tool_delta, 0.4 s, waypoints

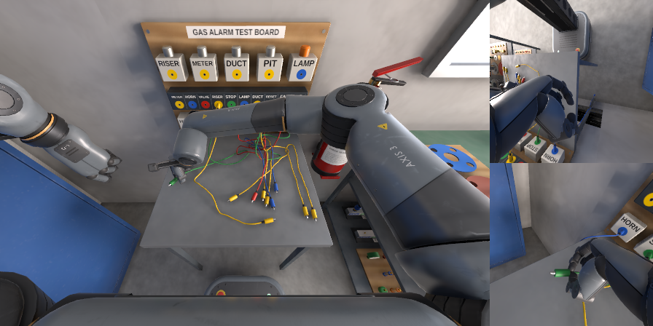R -232 477 330, -16 97 -21, -50 10 86, 0, tips 16 38 107, 25 54 108, 6 44 66, -13 41 59. L -372 326 280, -30 72 62, -63 -64 44, 6, tips 17 -30 107, 25 -63 109, 6 -44 75, -13 -40 67. Base. Head 0 50. Camera 1281, 0 76 65, 100 0 0

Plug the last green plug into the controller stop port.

R499500496500500500500t502505498i500495497m500501498r500501499 L500500500500500500501t501500499i500500500m500500500r500500500 B500500500
